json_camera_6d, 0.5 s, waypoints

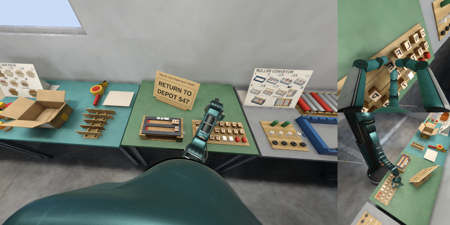R 337 57 787, 54 53 66, 37 55 -75, 24, tips 0 -24 152, 11 6 148, -20 12 152. Base. Camera 1554, 0 -59 -81
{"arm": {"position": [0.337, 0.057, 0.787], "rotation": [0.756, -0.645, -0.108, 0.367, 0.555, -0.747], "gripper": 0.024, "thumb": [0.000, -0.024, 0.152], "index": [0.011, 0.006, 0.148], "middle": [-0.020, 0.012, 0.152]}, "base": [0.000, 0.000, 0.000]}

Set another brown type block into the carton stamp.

{"arm": {"position": [0.157, 0.056, 0.707], "rotation": [0.758, -0.643, -0.109, 0.361, 0.552, -0.751], "gripper": 0.009, "thumb": [0.000, -0.016, 0.149], "index": [0.011, 0.006, 0.148], "middle": [-0.010, 0.006, 0.148]}, "base": [0.000, 0.000, 0.000]}
